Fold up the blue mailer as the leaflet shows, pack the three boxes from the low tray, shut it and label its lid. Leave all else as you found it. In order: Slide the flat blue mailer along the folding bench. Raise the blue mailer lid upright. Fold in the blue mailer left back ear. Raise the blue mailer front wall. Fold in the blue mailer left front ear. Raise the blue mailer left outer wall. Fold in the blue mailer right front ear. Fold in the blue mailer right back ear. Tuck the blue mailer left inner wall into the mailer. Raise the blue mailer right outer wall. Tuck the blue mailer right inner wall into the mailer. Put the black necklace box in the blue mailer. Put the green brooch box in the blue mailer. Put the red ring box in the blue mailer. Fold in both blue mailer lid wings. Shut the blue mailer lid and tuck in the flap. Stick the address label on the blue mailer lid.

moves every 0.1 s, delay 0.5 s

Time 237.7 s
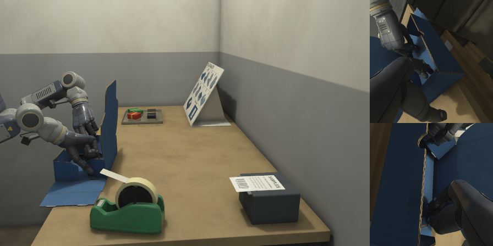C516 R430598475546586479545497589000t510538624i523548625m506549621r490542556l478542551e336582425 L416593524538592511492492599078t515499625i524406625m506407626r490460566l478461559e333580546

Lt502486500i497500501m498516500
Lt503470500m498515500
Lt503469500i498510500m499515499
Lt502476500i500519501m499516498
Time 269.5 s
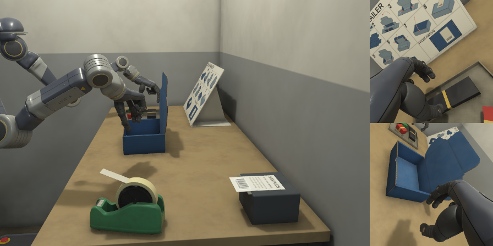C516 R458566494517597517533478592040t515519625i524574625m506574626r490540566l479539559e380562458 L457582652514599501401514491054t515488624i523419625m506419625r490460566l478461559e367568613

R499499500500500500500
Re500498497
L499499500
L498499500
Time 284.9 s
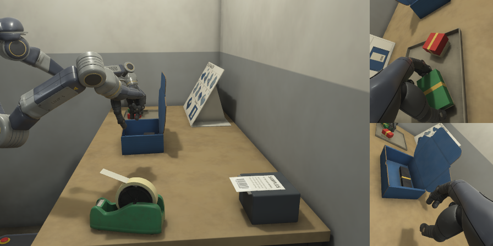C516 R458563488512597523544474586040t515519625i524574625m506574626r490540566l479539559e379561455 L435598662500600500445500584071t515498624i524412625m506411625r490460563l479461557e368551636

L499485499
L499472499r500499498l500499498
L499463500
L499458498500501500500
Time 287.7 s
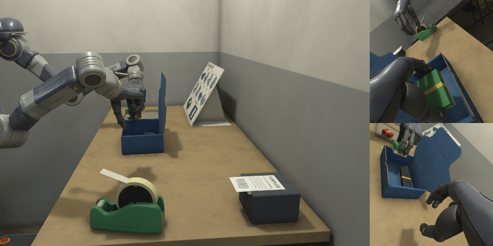C516 R458563488512597523544474586040t515519625i524574625m506574626r490540566l479539559e379561455 L448575561503597476487524596071t515498625i524412625m506412625r490457555l478458551e378562596

L499531499
L499526501
L499520501
L499513501
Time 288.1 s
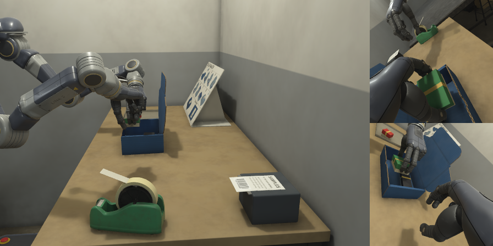C516 R458563487512597523544474586040t515519625i524574625m506574626r490540566l479539559e379561455 L451579541503597476487524596071t515498625i524412625m506412625r490457555l478458551e379562587

L498506501
hold
L499499501
hold
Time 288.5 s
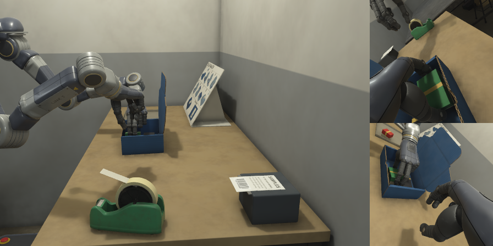C516 R458563488512597523544474586040t515519625i524574625m506574626r490540566l479539559e379561455 L451593539503597476487524596071t515498625i524412625m506412625r490457555l478458551e376564586

L499500501t501491500i499505500m500503500
L499502501504499501500t500497500i500502500m500501500
L500503500507499501500t500501500i500499500m500499500
L500501500t500502500i500498500m500498500
L499497501502500500500t500503500i500496500m500497500
L498486502t500503500m500497500
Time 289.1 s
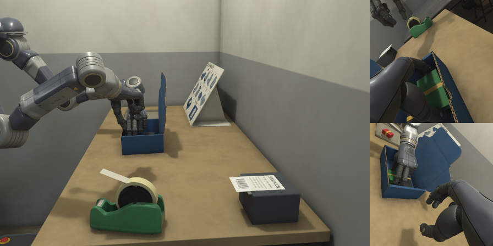C516 R458563487512597523544474586040t515519625i524574625m506574626r490540566l479539559e379561455 L451595539503597476487524596071t515498625i524412625m506412625r490457555l478458551e375565586

L498473502i500497500m500497500
L499466504t500499500i500496500m500496500r500501502l500501501
L498466508r500502506l501502505
L496471520r500502504l500502504
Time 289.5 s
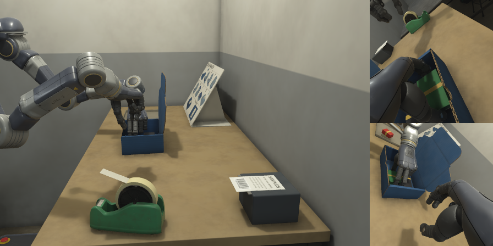C516 R458563487512597523544474586040t515519625i524574625m506574626r490540566l479539559e379561455 L452596540502598482486518597075t515500624i524411625m506410625r490457555l478458551e376564586

L494478534r500502507l501502506
L493485544t500501500
L492490549r500501505l501500504
L492492551r500500502
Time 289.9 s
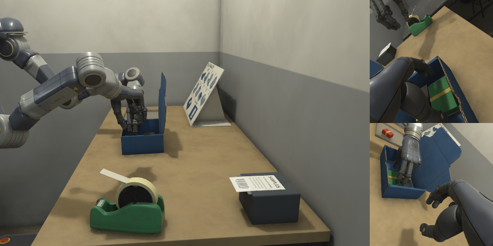C516 R458563487512597523544474586040t515519625i524574625m506574626r490540566l479539559e379561455 L451587540503599483486517598081t515503624i524407625m506406625r490457556l478458551e378563586

L492492550500498501500l500500501
L492494549501494501500
L492497547502489501500
L493500541502485502500
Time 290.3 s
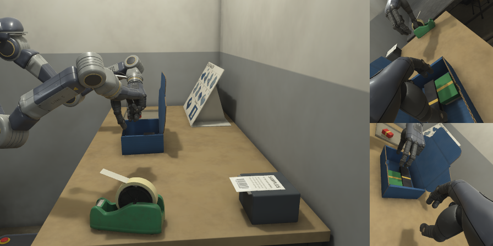C516 R458563487512597523544474586040t515519625i524574625m506574626r490540566l479539559e379561455 L449576554503599483486517598082t515501624i524405625m506405625r490460564l479461558e379562591

L493502535502483502500
L494503532503483502500
L495502532503483502500
L495502532503483502500
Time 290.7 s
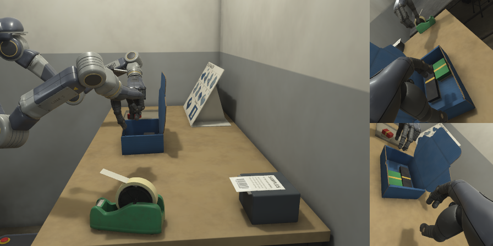C516 R458563488512597523544474586040t515519625i524574625m506574626r490540566l479539559e379561455 L446573576503599483481517597083t515502624i524405625m506405625r490460566l479461559e377562600

L494503532503483502500
L494503532503483502500
L494503532502483502500
L494502533502482502500
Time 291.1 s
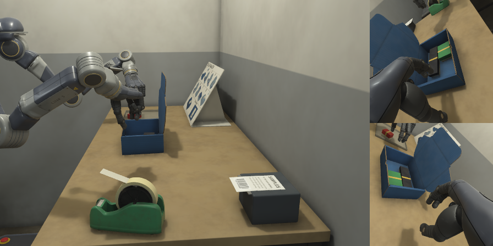C516 R458563488512597523544474586040t515519625i524574625m506574626r490540566l479539559e379561455 L444574593504599488458513590083t515502624i524405625m506405625r490460566l478461559e372566605

L495502533503482502500
L495503532503483502500
L495503531503484502500
L495502527503485501500
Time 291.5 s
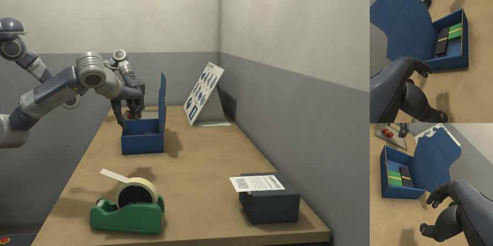C516 R458563488512597523544474586040t515519625i524574625m506574626r490540566l479539559e379561455 L442576608503600493435508576083t515502624i524405625m506405625r490460566l478461559e368569608

L495501522502488501500
L497500513501493501500
hold
hold
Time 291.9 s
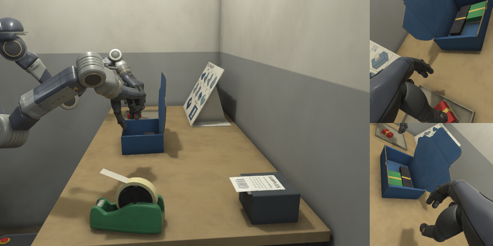C516 R458563488512597523544474586040t515519625i524574625m506574626r490540566l479539559e379561455 L439577623501600497417503555083t515502624i524405625m506405625r490460566l478461559e365570610

hold
L499504499t500492500i500509500m500508500
L499508499t500498500i500502500m500501500
L500510500t500494501i500503501m500503500r500500499l500500499
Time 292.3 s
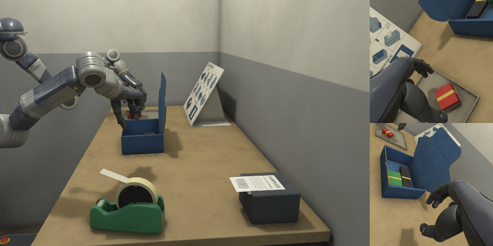C516 R458563488512597523544474586040t515519625i524574625m506574626r490540566l479539559e379561455 L438578632500600499408500539083t515502624i524405625m506405625r490460566l478461559e364571612

L500510500t500496500i500505500m500505500r500500501l501500500
L499510500500501499500t500497500i500504500m500505500r500500501
L499509500501501499500m500505500
L499509500t500498500i500503500m500504500
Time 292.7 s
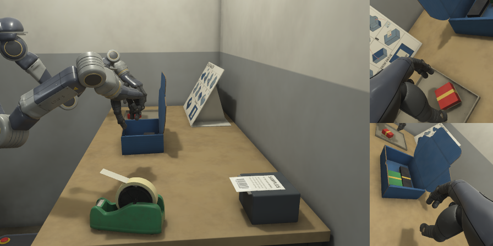C516 R458563488512597523544474586040t515519625i524574625m506574626r490540566l479539559e379561455 L438579632500600500408500539075t515499625i524409625m506408625r490460566l478461559e364571612

L500510499t500497500
L500513499
L499516500t500497500
L499518500i500502500m500502500r500500499
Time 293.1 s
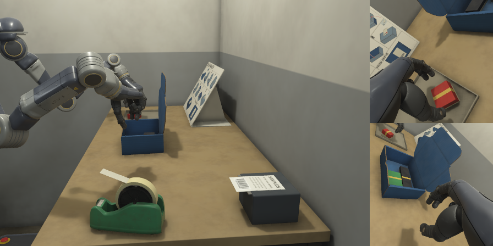C516 R458563488512597523544474586040t515519625i524574625m506574626r490540566l479539559e379561455 L438584632500600500408500540067t515495625i524413626m506413625r490460566l479461559e362573611

L499517500i500501500m501500500r500499500
L499510500t500498500i500502500m500501500r500500499
L499503500t500500499i500499500m500499500r500500501
hold
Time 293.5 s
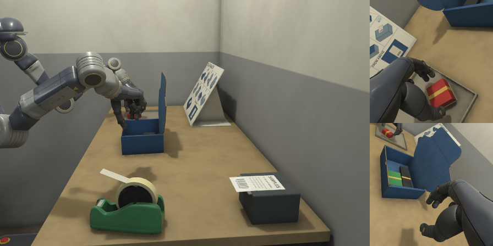C516 R458563488512597523544474586040t515519625i524574625m506574626r490540566l479539559e379561455 L438589632500600501408500540061t515492625i524416626m506416625r490460566l479461559e360574609

Lt500501500
Lt500495500i500504500m500504500
Lt500494500i500505500m500505500
Li500505500m500505500
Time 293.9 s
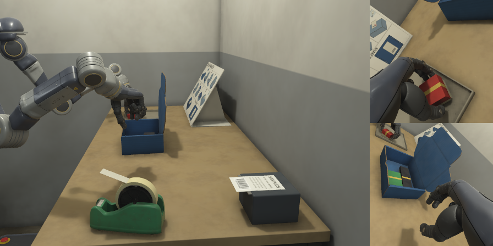C516 R458563488512597523544474586040t515519625i524574625m506574626r490540566l479539559e379561455 L438595632500600501408500540058t515490625i524417626m506417625r490460566l479461559e357576608

Lt500496500i500505500m500505500
Lt500496500i500505500m500505500
Lt500501500i500506500m500505500
Lt500497500i500501500m500501500r500500499
Lt500491499i499502499m500502499r500500497l500499498
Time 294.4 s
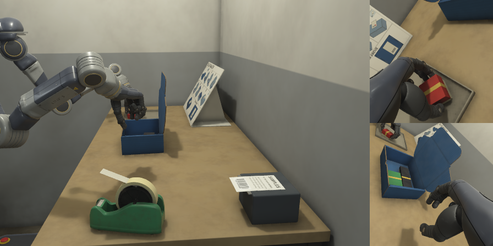C516 R458563488512597523544474586040t515519625i524574625m506574626r490540566l479539559e379561455 L438596632500600501408500540051t515486624i524420626m506420625r490460567l479461559e357576608

Lt501486498i499503499m500503498l500500497
Lr500500497
Li500507500m500506499r500500497l501500498
Lt500489499i500507499m500507499r500500497l501499498
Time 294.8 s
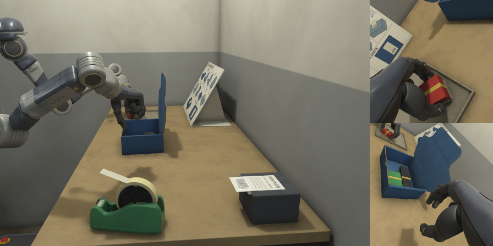C516 R458563488512597523544474586040t515519625i524574625m506574626r490540566l479539559e379561455 L438595632500600501408500540047t515487624i524424626m506424626r490460567l479461559e357576608

Lr500500497l501499498
Lr500500497l500500498
L499497500
L499486500m500505499r500499497l500500498
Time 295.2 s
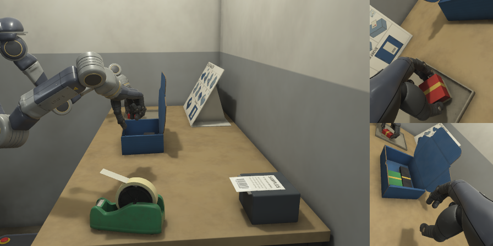C516 R458563488512597523544474586040t515519625i524574625m506574626r490540566l479539559e379561455 L438595632500600501408500540045t515483624i524423625m506423625r490460563l479461557e357576608

L499472500
L499463500
L499459499500501500500t501487499r499499499l500499499
L500457494500504500500
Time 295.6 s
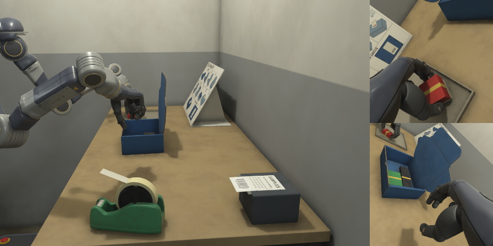C516 R458563488512597523544474586040t515519625i524574625m506574626r490540566l479539559e379561455 L438595632500600501408500540045t515484624i524424625m506424625r491460560l479460554e357576608

L501460488500508500500
L502474482500513500500t502488498r500499499l500499499
L502490477500517501500
L503498475499518501500
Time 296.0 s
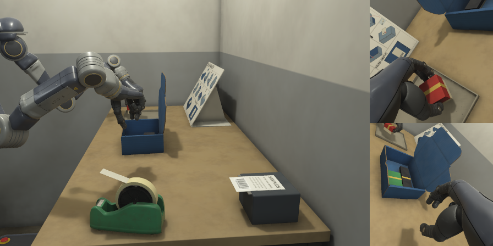C516 R458563488512597523544474586040t515519625i524574625m506574626r490540566l479539559e379561455 L438583632500600501408500540045t515484624i524424625m507424625r491459557l479460552e361573610

L503500475499518500500
L503501475500518500500
L503502475500518500500
L502501475500518499500
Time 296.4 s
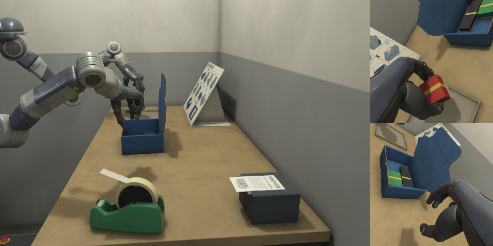C516 R458563488512597523544474586040t515519625i524574625m506574626r490540566l479539559e379561455 L439569626501600501416500554045t516484625i524424625m507424625r490458557l478459551e368567613

L503501475500518499500
L503501476500518500500
L503501475500518500500
L503501474499518500500
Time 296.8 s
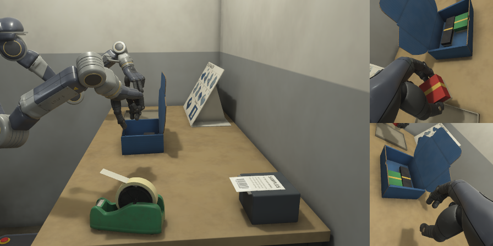C516 R458563488512597523544474586040t515519625i524574625m506574626r490540566l479539559e379561455 L441569614500600501434499575045t516484624i524424625m507424625r490458556l478458551e372564612

L503502471499517500500
L504504462500515500500
L505506453500512500500
L506507449500507500500
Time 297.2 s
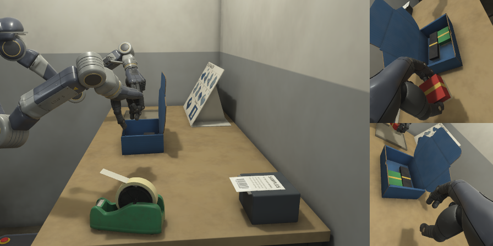C516 R458563488512597523544474586040t515519625i524574625m506574626r490540566l479539559e379561455 L443570603500600501458499591045t516484624i524424625m507424625r490458556l478458551e375562610

L506509450500503500500
L505513454
L504517460
L502525475
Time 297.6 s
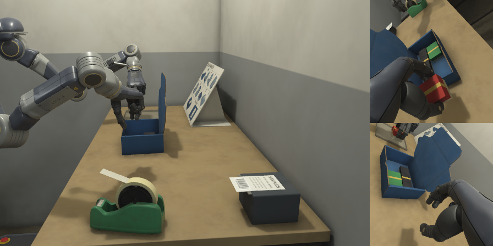C516 R458563488512597523544474586040t515519625i524574625m506574626r490540566l479539559e379561455 L445572588500600500482500598045t516484624i524424625m507424625r490458556l478458551e379559606

L500532490
L499531499
L499526501
L499519501
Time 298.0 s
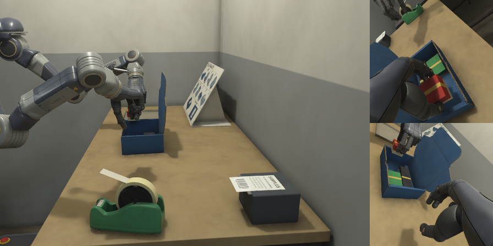C516 R458563487512597523544474586040t515519625i524574625m506574626r490540566l479539559e379561455 L448577566500600501487499599045t516484624i524424625m507424625r490458556l478458551e381559597

L499514501t500488498r500499499
L499506501
L499501501
hold
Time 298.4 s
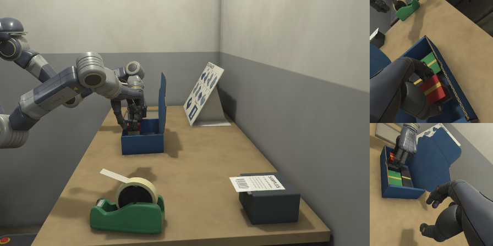C516 R458563488512597523544474586040t515519625i524574625m506574626r490540566l479539559e379561455 L449590561500600501486499599045t516484624i524424625m507424625r490458556l478458551e378563594

hold
R499490514499504500500t500505500i500496500m500495500 Lt500491499i499504500m500504499
R499480528499507501500i500495500m500494500 Lt500497500i500501500m500501500
R499474537498509501500t500505500i500495500m500494500 Lt500501500i500499500m500499500
